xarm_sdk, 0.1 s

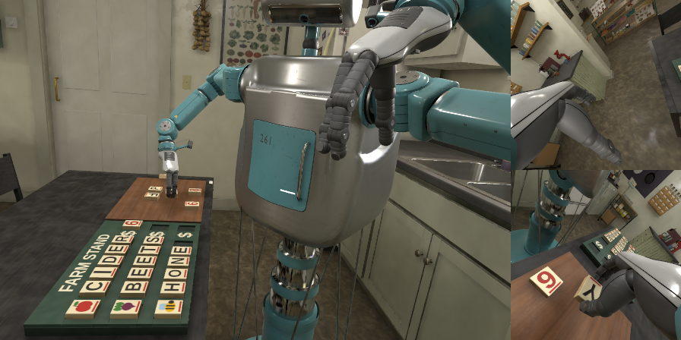R 157 -460 833, 0 -1 -100, 46 89 -1, 46, tips 15 16 125, 21 77 126, 4 77 126. L 387 339 1183, 0 0 -100, -100 0 0, 96, tips 15 12 123, 21 -106 124, 4 -106 125. Base. Camera 709 509 1234, -68 -69 -27, -73 68 9
right.set_servo_cartesian([157.3, -460.4, 833.1, -179.7, 0.2, 152.8])
right.set_gripper_position(404)
right.move_thumb(15.3, 16.3, 124.5)
right.move_index(21.2, 76.7, 125.5)
right.move_middle(4.0, 77.2, 125.7)
left.set_servo_cartesian([387.1, 339.1, 1182.9, 179.9, 0.0, -90.0])
left.set_gripper_position(850)
left.move_thumb(15.2, 12.0, 123.1)
left.move_index(21.2, -105.7, 124.2)
left.move_middle(4.1, -106.2, 125.3)
base.move(0.0, 0.0, 0.0)

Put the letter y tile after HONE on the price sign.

right.set_servo_cartesian([181.8, -399.8, 833.2, -180.2, -0.2, 170.8])
right.set_gripper_position(269)
right.move_thumb(16.3, 25.3, 123.5)
right.move_index(21.2, 70.7, 124.5)
right.move_middle(4.0, 73.1, 125.1)
left.set_servo_cartesian([387.2, 338.9, 1182.8, 179.9, 0.0, -90.0])
base.move(-0.1, -0.1, 0.0)
